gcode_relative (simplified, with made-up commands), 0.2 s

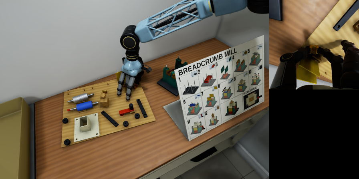R 773 85 36, -2 4 -100, -43 90 4, 18, tips 0 -23 175, 30 96 176, 0 19 177, -30 97 176. Base. Camera 220 311 653, 62 -25 -74, -45 -89 -8

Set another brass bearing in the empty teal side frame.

G91 G1 X-0.5 Y0.1 Z11.1 A0.0 B0.0 C0.5 S3.1
M100 (thumb) 0.0 1.1 -1.0
M100 (index) 0.0 -0.3 0.9
M100 (middle) 0.0 -0.2 -1.0
M100 (ring) 0.0 -0.9 -0.1
